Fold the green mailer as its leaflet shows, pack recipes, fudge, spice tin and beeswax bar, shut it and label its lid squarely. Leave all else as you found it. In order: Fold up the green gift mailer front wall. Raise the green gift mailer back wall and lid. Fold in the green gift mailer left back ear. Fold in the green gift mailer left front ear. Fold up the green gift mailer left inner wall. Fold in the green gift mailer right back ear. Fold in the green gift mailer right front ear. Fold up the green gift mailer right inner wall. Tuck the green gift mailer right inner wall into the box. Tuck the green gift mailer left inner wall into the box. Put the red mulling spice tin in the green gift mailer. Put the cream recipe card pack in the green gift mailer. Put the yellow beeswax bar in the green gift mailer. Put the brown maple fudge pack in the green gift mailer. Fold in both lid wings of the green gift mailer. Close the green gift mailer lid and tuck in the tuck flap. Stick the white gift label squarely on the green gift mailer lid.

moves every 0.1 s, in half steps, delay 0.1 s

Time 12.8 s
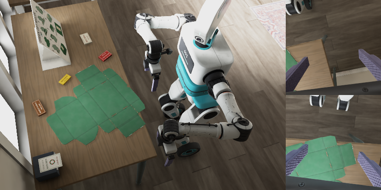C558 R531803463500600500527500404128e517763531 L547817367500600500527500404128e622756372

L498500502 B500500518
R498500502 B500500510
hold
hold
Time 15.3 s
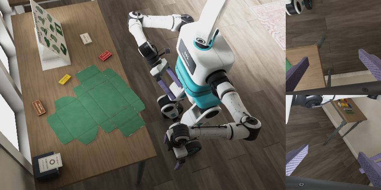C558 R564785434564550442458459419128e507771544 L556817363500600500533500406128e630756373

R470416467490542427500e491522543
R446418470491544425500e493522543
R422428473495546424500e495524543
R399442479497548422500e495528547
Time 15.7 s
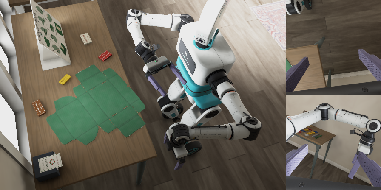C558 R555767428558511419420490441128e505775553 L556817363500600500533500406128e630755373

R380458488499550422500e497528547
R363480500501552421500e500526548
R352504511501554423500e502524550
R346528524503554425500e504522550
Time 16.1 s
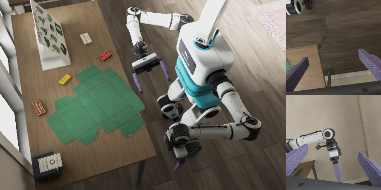C558 R528760426521486403413542475128e505780564 L556817363500600500533500406128e630756373

R345556538508556427500e505518546 Le500500500
R351576553508556429500e509518541
R363596568508556431500e507518541
R377610583511556434500
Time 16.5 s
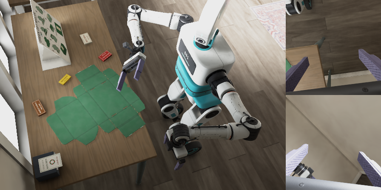C558 R496773436474493404446583509128e506784574 L556817363500600500533500406128e630756373

R394620595513556440500
R413628605516556446500
R434628612516554450500
R453624618517552454500e511506529
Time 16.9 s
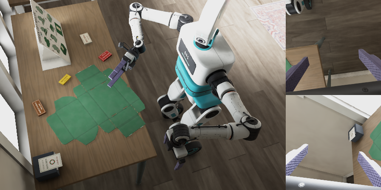C558 R474800457440521423495595530128e508788583 L556817363500600500533500406128e630756373

R470616620519548458500
R483604617520544461500
R499596613518542468500
R508582606519538472500
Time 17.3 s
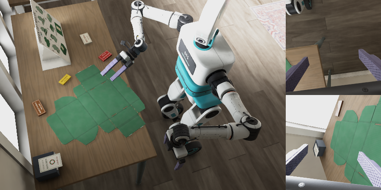C558 R469825483429550451536586537128e511790590 L556817363500600500533500406128e630756373

R513570597517534476500
R516556587516528480500
R517546575514524482500
R515534561513520486500
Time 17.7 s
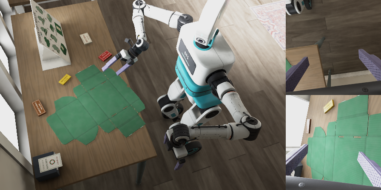C558 R472839504430567475558573535128e514792595 L556817363500600500533500406128e630756373

R515526547511516491500e500492504
R512518533507510493500e502496502
R506510519506506495500e500498502
hold
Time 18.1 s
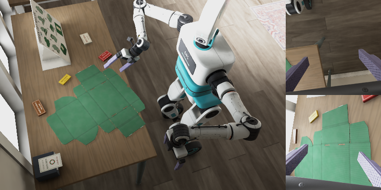C558 R475844513433573487566567533128e515792597 L556816363500600500533500406128e630755373

hold
hold
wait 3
L504502498
L509504493
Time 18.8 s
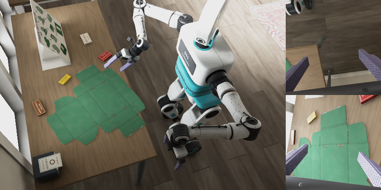C558 R475845513434574488567566534128e515791597 L556817363500600500533500406128e630756373

L513508488498500500500e516504500
L517510486498500502500e520506500
L518512486498502502500e524510499
L522518485498502500500e524514499
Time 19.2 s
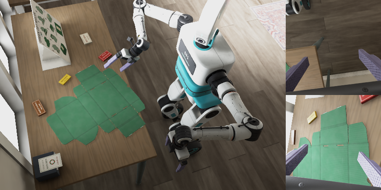C558 R475845513434574488567566534128e515791596 L558818361499600499533499406128e633757373

L524522485496502500500e526518499
L525524487498504502500e530522499
L523528489498506502500e530528497
L521534492498508502500e526532497
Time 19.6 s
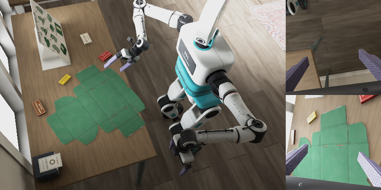C558 R475845513434574488567566534128e515791597 L563823358498600498531498405128e639761373

L516540498500510502500e524534497
L511542505500514504500e518538496
L503544512500516504500e518540496
L494546519500520504500e511546495
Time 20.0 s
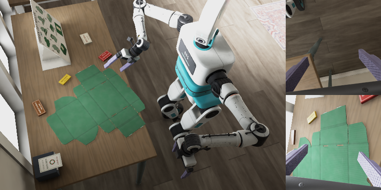C558 R475845513434574488567566534128e515791597 L567831357495600498523499403128e644769372

L485544526499522506500e503550494
L478542533499524506500e497550492
L468540540499528506500e487546491
L459536547497532506500
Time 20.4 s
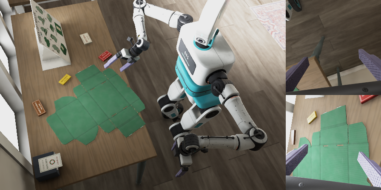C558 R475845513434574488567566534128e515791597 L564840363490599498507499400128e645779370

L454530552495534509500e475542491
Re498496500 L450524556495536509500e471532493
Re498498500 L446518559493538509500e465524492
L444510559491538511500e461520492
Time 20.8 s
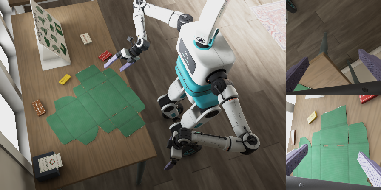C558 R475844513433574488567566534128e515791596 L554847374484599498482496402128e639789369

L446504559489538511500e459518495
L451498560487540510500e453510495
L452494558485538510500e453500495
L456492553485536510500e455496497
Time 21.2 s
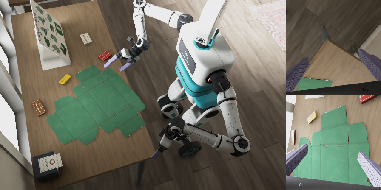C558 R475845513433574488567566534128e514790596 L543848387476597496454485412128e630792367

L461490549485534508500e459492497
L467488544485532508500e464490498
L472486539485530508500e468488500
L476488535487526506500e470484499
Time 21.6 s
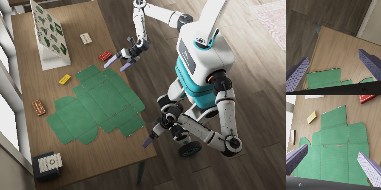C558 R475845513434574488567566534128e514791596 L534846397468595491435472430128e620791367

L479488531487524506500e476482499
L483488524489520505500e480486500
L488490519490516503500e482484500
L491494513492514503500e486486502
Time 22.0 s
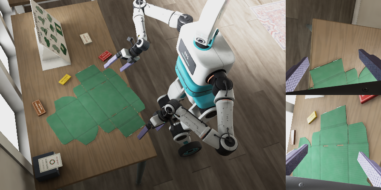C558 R475845513434574488567566534128e514791596 L529844404463592488425462446128e614788367

L493494511494510503500e490492501
L497496506496506500500e492496501
L498498502
hold
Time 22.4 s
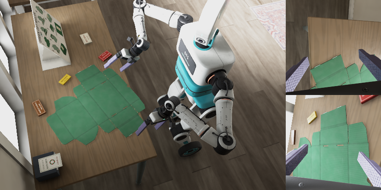C558 R475845513433574488567566534128e515791596 L528842406460591486421459454128e612785367

hold
R490500501500500500467 L494502503498500502467
R446502500502492500500 L467506514494494505500
R397506498504482500460 L437510527489490509460
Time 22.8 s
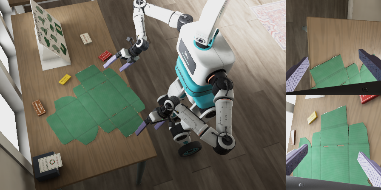C558 R473845513434574487567566535128e515791597 L527843407459590485422457454128e611786367

R371508499506478497460 L421514533487488512460
R369504499506476497460 L423514531487486512460
R371502497504476500460 L425512531487486512460
R371504497504478502460 L425514531487488512460e407506551
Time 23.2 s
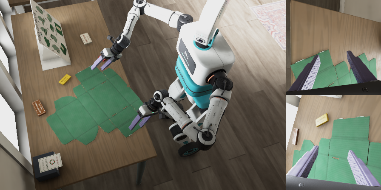C558 R446846513438576481562563548065e515790597 L510845414455585473430447451059e591788373

R377514494504480500460 L426520525489490509460
R386524487504482500465 L429530512491490509471
R402552471502488502500 L430558488495494507500
R423574461500494502500 L434578471496498504500
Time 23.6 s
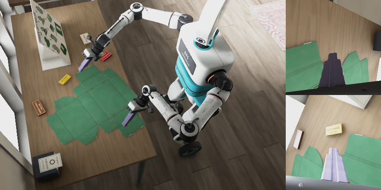C558 R420850511442577475555560558000e510791586 L494851418452579462438439450000e574791383

R456554471500498502500 L461556474
R487518489 L489520489
hold
L502500500
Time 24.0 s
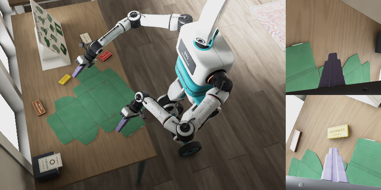C558 R412860507442577474554560559000e507797574 L487860414452578461439438451000e571796386

hold
hold
R498548496502500498500e497514478 L498546498502500496500
R493592495506500495500 L496590496505500493500
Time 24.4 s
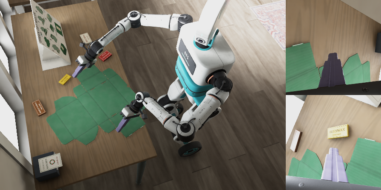C558 R412860506442577474554561559000e507797574 L487861414451578462439438451000e571796386

R495588494 L496588496
R500552500 L498554498
R500522502500502500500 L502522502
hold
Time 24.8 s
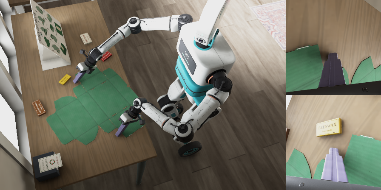C558 R412874505443578475554559560000e507803567 L486875413453580463438440450000e571803388

L502518502
hold
R504516502 L504516504
R514514500 L509514507e498496500
